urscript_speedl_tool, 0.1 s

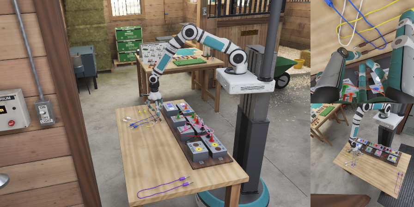R -38 793 1609, 0 100 0, 88 0 47, 22, tips 0 -21 145, 111 -36 131, 11 15 145, -11 15 145, -112 -36 130. Base. Camera 891, -2 42 91, 100 5 0

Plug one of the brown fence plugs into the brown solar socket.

speedl(in_tool([0.014, -0.009, 0.099, 0.02, 0.07, 0.67]), a=5)
rq_move(226)
set_thumb([0.000, -0.118, 0.079])
set_index([0.049, -0.019, -0.039])
set_middle([0.087, 0.112, 0.075])
set_ring([-0.084, 0.124, 0.075])
set_little([-0.039, -0.009, -0.039])
set_base([0.000, 0.000, 0.00])
